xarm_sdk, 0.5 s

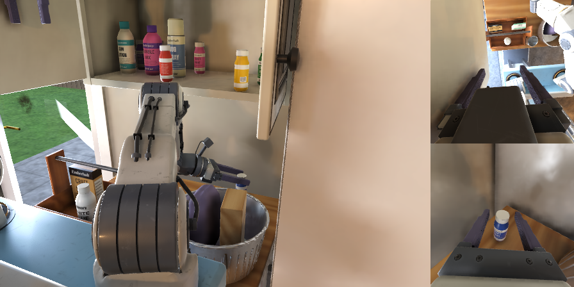R 875 -143 1100, 54 -77 -35, -82 -58 0, 58. L 533 255 1575, 0 0 -100, 0 -100 0, 80. Camera 14 -384 1574, 86 34 -37, 37 -93 1
right.set_servo_cartesian([875.3, -142.6, 1100.3, 179.7, -69.4, -54.6])
right.set_gripper_position(615)
left.set_servo_cartesian([533.4, 254.8, 1574.5, 180.0, 0.0, 0.0])
left.set_gripper_position(850)

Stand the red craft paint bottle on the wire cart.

right.set_servo_cartesian([827.9, -95.4, 1175.3, 181.4, -65.6, -52.9])
left.set_servo_cartesian([533.1, 254.7, 1574.7, 180.0, 0.0, 0.0])
